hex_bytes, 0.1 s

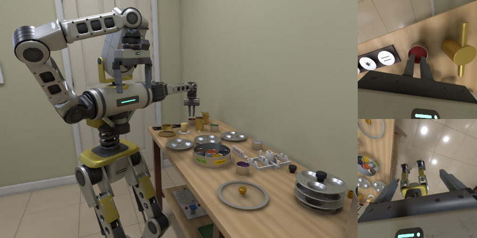R -147 125 810, 0 100 0, -65 0 -76, 110. L 87 479 1746, 0 100 0, 98 0 -19, 16. Base. Camera 557, 0 28 96, 100 2 0

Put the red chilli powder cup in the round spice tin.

800800800800800800000800800800800800800DB2800800800
